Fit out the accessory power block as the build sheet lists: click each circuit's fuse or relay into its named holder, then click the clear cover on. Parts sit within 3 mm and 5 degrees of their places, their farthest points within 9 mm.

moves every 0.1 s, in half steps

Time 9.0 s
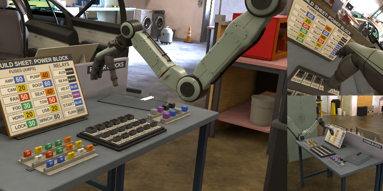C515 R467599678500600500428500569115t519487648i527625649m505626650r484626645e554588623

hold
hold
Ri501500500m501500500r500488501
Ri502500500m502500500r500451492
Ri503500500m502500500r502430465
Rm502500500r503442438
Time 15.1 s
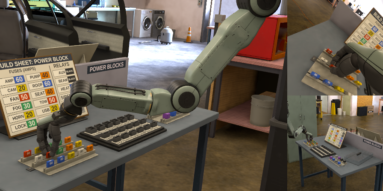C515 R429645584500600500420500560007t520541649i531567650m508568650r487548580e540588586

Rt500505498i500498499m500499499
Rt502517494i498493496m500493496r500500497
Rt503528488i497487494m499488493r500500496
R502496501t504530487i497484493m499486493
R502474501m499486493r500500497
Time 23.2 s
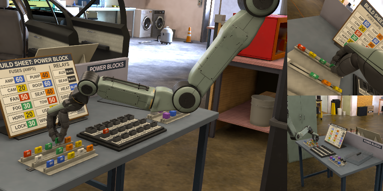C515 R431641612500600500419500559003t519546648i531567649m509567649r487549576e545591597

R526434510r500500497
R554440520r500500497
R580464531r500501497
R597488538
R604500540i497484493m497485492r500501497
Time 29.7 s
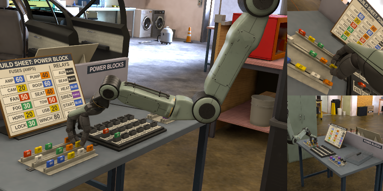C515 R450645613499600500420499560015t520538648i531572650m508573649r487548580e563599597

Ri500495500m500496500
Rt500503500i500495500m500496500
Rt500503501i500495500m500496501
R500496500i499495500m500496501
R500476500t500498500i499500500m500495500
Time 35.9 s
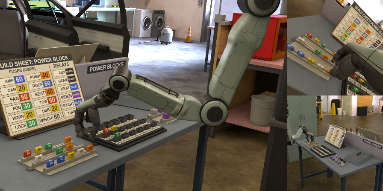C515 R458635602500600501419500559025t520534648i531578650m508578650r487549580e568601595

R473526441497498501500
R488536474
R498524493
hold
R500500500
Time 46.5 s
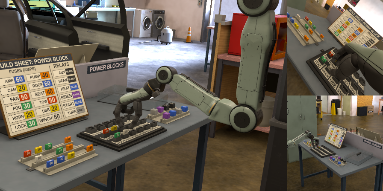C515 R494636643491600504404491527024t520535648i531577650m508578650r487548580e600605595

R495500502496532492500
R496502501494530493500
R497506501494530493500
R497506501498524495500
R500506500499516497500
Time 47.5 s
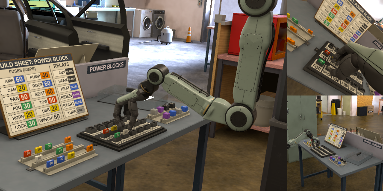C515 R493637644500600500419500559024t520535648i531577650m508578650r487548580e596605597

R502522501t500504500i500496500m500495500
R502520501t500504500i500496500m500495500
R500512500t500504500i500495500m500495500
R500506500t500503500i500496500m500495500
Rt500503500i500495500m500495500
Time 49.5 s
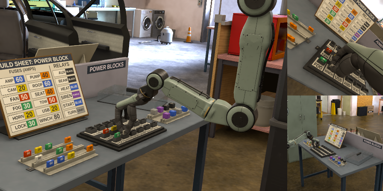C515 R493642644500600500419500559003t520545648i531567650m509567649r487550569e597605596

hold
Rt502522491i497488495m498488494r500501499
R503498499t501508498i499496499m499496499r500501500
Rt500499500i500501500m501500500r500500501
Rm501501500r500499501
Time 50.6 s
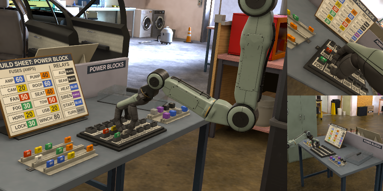C515 R494642644500600500419500559020t520537648i531576650m509576649r487549572e597605596

Rm500502500r500499507
Rm500499500
R498496499r500500503
R497472497
R490452488
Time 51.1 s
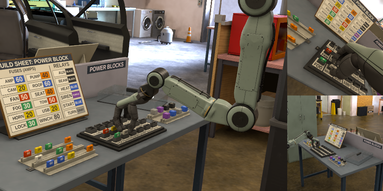C515 R493641644500600500419500559024t519535649i530578650m508578650r487548579e596605597

R468462460
R446482433
R432494418
R431500415
R432502418
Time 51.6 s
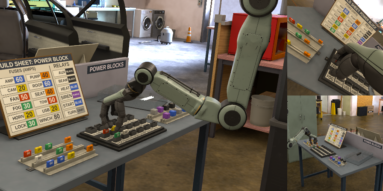C515 R479634626500600500419500559024t519535649i530578650m508578650r487549579e586604598

R434502418497502501500
R434506418
R440514427
R460526451
R481534476
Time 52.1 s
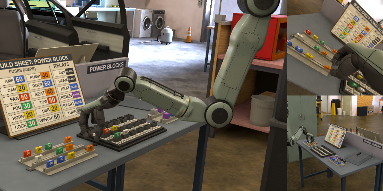C515 R463637606500600500420500560024t519535649i530578650m508578650r487549579e573602596

R496524494
R500508500
hold
hold
R500514500t500504500i500496500m500497500
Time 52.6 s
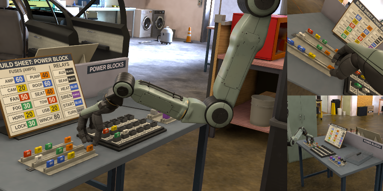C515 R462640605500600499420500560024t519535649i530578650m508578650r487549579e573602596

R499526502500502500500t500505500i500495500m500495500
R499524502t500505500i500495500
R500514500t500505500i500495500m500495500
Rt500505500i500495500m500495500
Rt500505500i500494500m500495500
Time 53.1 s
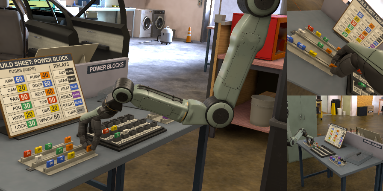C515 R462645605500600499420500560011t519542649i530571650m508571650r487549579e574602596

R500500500t500505500i500494500m500495500
Rt500501500i500499500m500499500
Rt501513495i499495497m499495497r500500499
R500498500t503525490i498489495m499490494r500500496
R500474500t504533485i497484493m499485492
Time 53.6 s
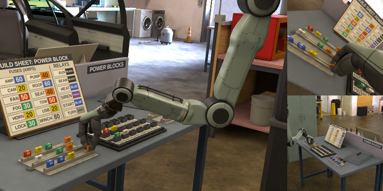C515 R462645605500600499420500560004t519546648i531568650m508568650r487549578e574602596

R501448503t504530486r500500496
R510436521t504530486r500500497
R520436544r500500497
R533460567t504530487r500501497
R539486585
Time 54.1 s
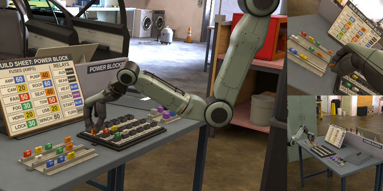C515 R465631611499600499420500560002t520547648i531568650m509568649r487549573e574603597

R543500592r500501497
R542500594503498499500
R545502593r500501497
R545500593
R545500593500500500500
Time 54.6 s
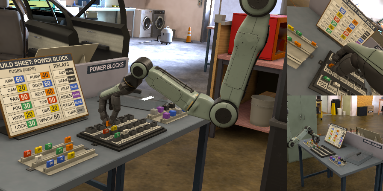C515 R478631640500600500419500559003t520546648i531568650m509568649r487551568e582604601

R543500592
R542504590
R537508584
R524520556
R511532528
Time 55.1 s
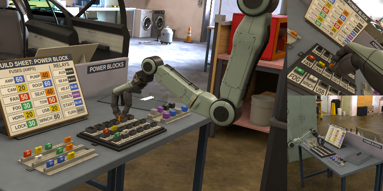C515 R488633662500600499419501559003t520546648i531568650m509568649r487551568e584604605

R504522508502498501500
R500508500
R500500500
hold
hold
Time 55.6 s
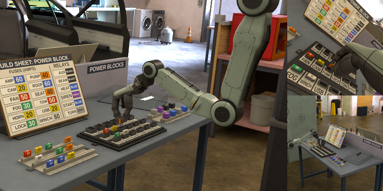C515 R489636663500600500419500558003t520546648i531568650m509568649r487551568e585604604

R503506499
R503514499
R503522499500502500500
R502526501
R500532500
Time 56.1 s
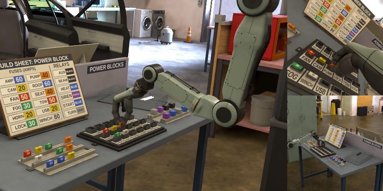C515 R489641663500600500419500559002t520546648i531568650m509568649r487551568e586604603

R501534498
R501530498
R501528498
R501514498
R501500498
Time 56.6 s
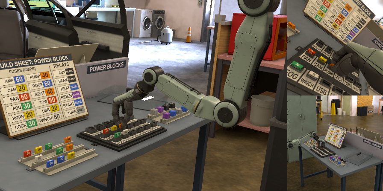C515 R489642663499600500419499559002t520546648i531568650m509568649r487551568e587604603

R500498500
hold
R501498498
hold
Rt503523491i497488496m499489495r500501500
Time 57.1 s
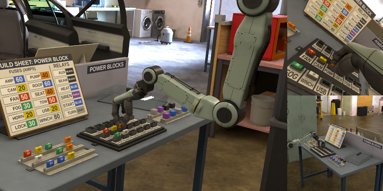C515 R489642663500600500419500559003t520546648i531568650m509568649r487551568e586604603

Rt501508498i499496499m499496499
Rt500499500i501500500m500501500r500499500
Ri501501500r500499500
Rt500500499m500501499
Rt500500499i499501499
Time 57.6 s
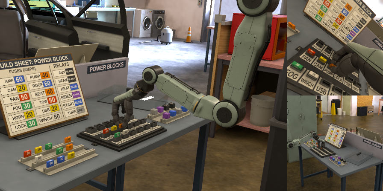C515 R489642663500600500419500559007t520544648i531570650m509570649r487550568e586604603

Rt500498500i499503500m500503500
Rt500493500i500507499m500507500r500499503
Rt500491500i500508500m500508500r500499506
Rt500493500i500505500m500505500r500498507
Rr500499507
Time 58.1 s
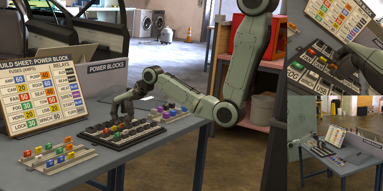C515 R489642663500600500419500559024t519535648i531578650m509578649r487549574e586604603

Rr500499506
R500496500r500500504
R498472495
R491452484
R475460452
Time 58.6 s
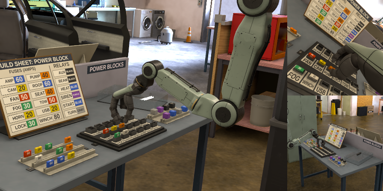C515 R488636662499600500419500559025t519534648i531578650m509578649r487548579e585604604

R457482420
R450494405
R448500402
R448502404
R448502404
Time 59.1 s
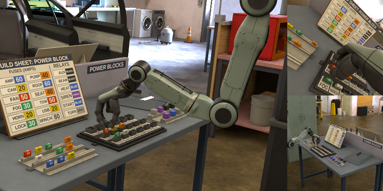C515 R475634637500600500420500559025t519534648i531578650m509578649r487548579e581604601

R448500404
R450502405
R448500404
R448502404
R448502404
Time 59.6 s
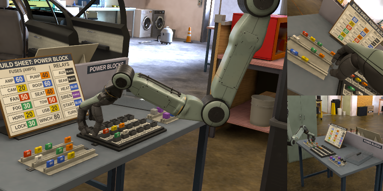C515 R460634607500600500420500559025t519534648i531578650m509578649r487548579e571602597

R448502404
R449504407
R453510413
R469524440
R487536472
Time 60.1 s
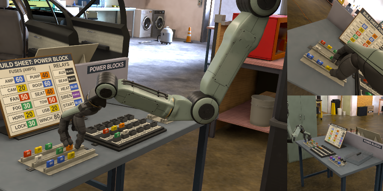C515 R449637587500600500419500559025t519534648i531578650m509578649r487548579e558597589

R496526492
hold
hold
hold
R500514500500502500500i500499500m499499500
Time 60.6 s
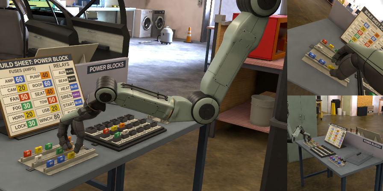C515 R448641585500600500420500559024t519534648i531578650m509578649r487548579e558597589

R500526500500504500500t500504500i500496500m499496500
R500524500i500496500
R499514502i500495500m500496500
Rt500503500i500495500m500496500
R500500500i500495500
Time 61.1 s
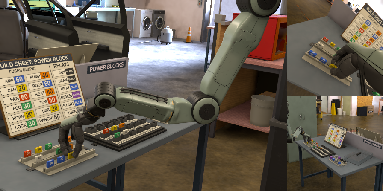C515 R448645586500600500420500561013t520539648i531571650m508572649r487548579e559597589

Rt500503500i500495500m500496500
Rt500503500i500495500m500496500
Rt500503501i500495500m500496501
R500496500t500503501i500498500m500496501
R500474500t500501500m501500500
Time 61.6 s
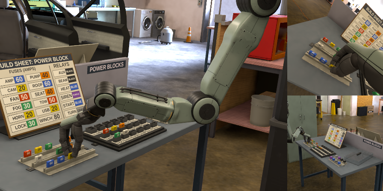C515 R448645586500600500420500561007t520541649i531566651m508568651r487548579e559597589

R503450503t501512496i498493498m500495497r500500499
R515436518t503524490i497487495m499490494r500500496
R529436536t504531486i496483493m498485492
R546460560r500500496
R558486574501498498500t504530487i496482492m499484492r500500497
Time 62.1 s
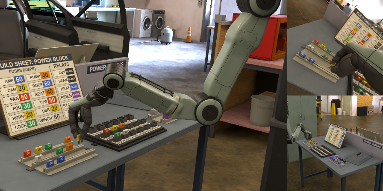C515 R456631595499600500420500560002t519545648i530566650m506567649r487548575e562599592

R564500581m500485492r500500497
R563502583r500501497
R562502580
R562500580r500501497
R564500581
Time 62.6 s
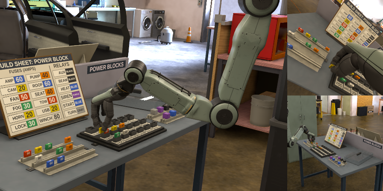C515 R473630618500600499420500560002t519545648i529566650m507566649r487550570e579603598

R564502581t504530487r500501497
R562502580
R563500578500498500500
R563500578r499501499
R562500580
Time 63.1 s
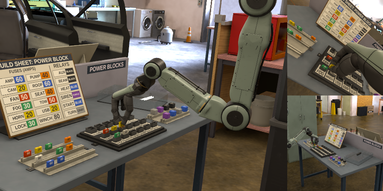C515 R490631641499600499419500559002t519545648i529566650m507566649r486551567e592605598

R560504580
R556510574
R537520550
R517530523
R504524506
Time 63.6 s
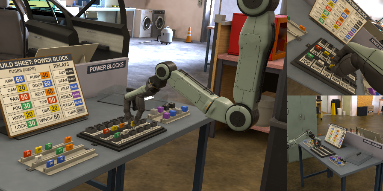C515 R501635654499600499419500559002t519545648i529566650m507566649r486551567e597605596

hold
R500500500t503529488
hold
hold
R497506501500502500500
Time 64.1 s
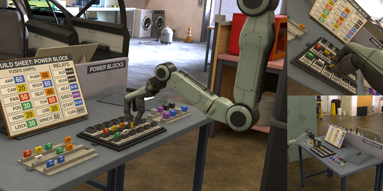C515 R501636655500600499419500559002t519545648i529566650m507566649r486551567e597605596

R497514501500504500500
R499520502
R500526500
R500530500
R501534498
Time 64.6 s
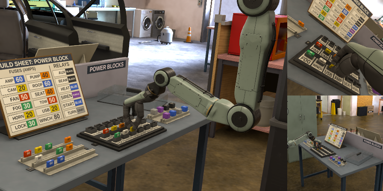C515 R500641655499600500420500560002t519544648i529565650m507566649r486551567e598605596

R500532500
R501528498t505531487m500486493
R501514498
R500500500
R498498499
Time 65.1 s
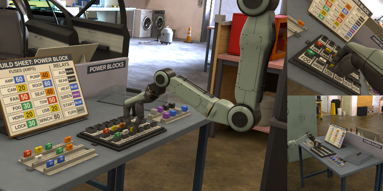C515 R501642655499600499420500560002t520544648i529565650m509566649r486551567e598605595

R499498497501500498500
hold
hold
Rt503524491i498487495m498489495
Rt501508498i500496499m499496499
Rt500499500i500501500m501500500
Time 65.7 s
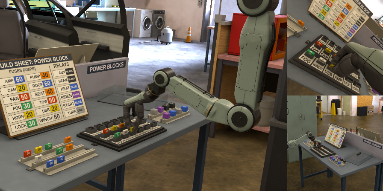C515 R501642655500600500420500561004t519544648i530566650m508566650r486551567e598605596

Rm501501500
hold
R500500500t500500499i500501499m500501499
Rt500498499i500503499m500503499
Rt501494500i500510500m500508500r500499504
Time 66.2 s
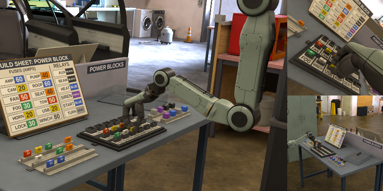C515 R501642655500600500420500560010t519540648i530569650m509570649r486551567e598605596

Rt501491500i500511500m499509500r500499506
Rt500494501i501507501r501499506
Rt500498500i501502500m499503500r501499507
Rr500499506
R500496500t500501500r500499505
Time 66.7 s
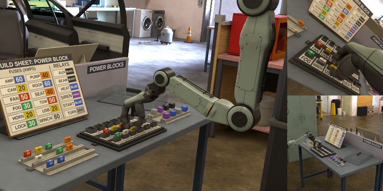C515 R501642655500600500420500560025t520534648i530578650m508578649r487549577e598605596

R495472496
R486452486
R461462462
R433482439
R420496428
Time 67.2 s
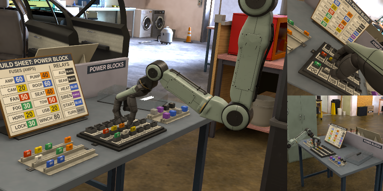C515 R490634645500600500420500561024t520534648i530578650m508578649r487549580e593605598

R419500425
R419500424
R421500426499498502500
R421500426
R419502425
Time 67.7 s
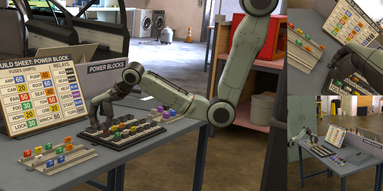C515 R470634626500600500420500560024t520534648i530578650m508578649r487549580e578603600

R419502425
R421500426
R421500426499498502500
R421502426
R422504427497498501500
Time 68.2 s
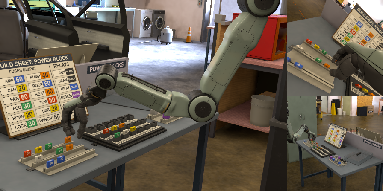C515 R445635603500600500420500559024t520534648i530578650m508578649r487549580e558598595

R427510433
R451526454
R476536478
R494526493
hold
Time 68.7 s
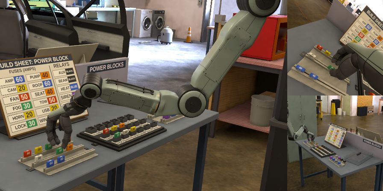C515 R436641594500600499419500559024t520534648i530578650m508578649r487549580e548593591

hold
hold
R499514502t500501500i500498500m500499500
R501526503t500504500i500495500m500496500
R501522503
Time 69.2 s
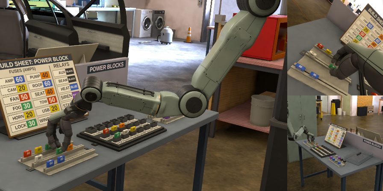C515 R436644594500600499419500559021t520536648i531576650m508576649r487549580e548593591

R500512500t500504500i500495500m500496500
Rt500504500i500495500m500496500
Ri500495500m500496500
R500500500t500504500i500495500m500496500
Rt500504500i500495500m500496500
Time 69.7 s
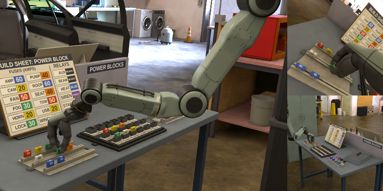C515 R436645594500600499419500559008t520542649i531568650m508569649r487549580e549593591

Ri500494500m500496500
R500496500t500499500i500500499m500496500
R500474500t501511496i499494497m500496498r500500499
R503448503t502525491i497489495m499492495r500500496
R515434518t503533486i496484494m499488493
